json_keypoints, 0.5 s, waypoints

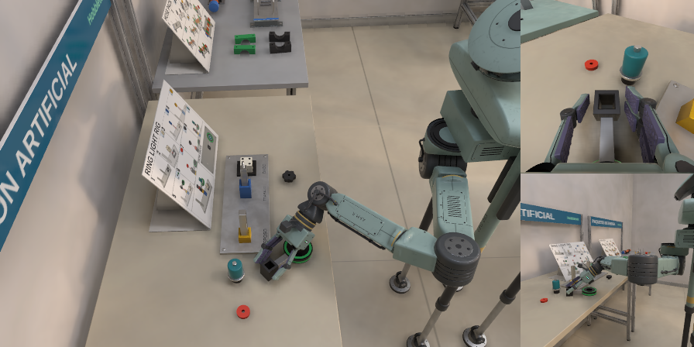R 742 216 889, 65 49 -58, 60 -80 -1, 58. Camera 759 851 1979, -1 -67 -74, -100 6 -4
{"arm": {"points": [663.9, 156.9, 958.8, 718.8, 246.7, 889.3, 765.2, 184.4, 888.8]}}

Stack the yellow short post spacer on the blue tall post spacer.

{"arm": {"points": [629.5, 143.3, 1032.1, 710.7, 210.4, 962.7, 734.3, 136.4, 962.3]}}
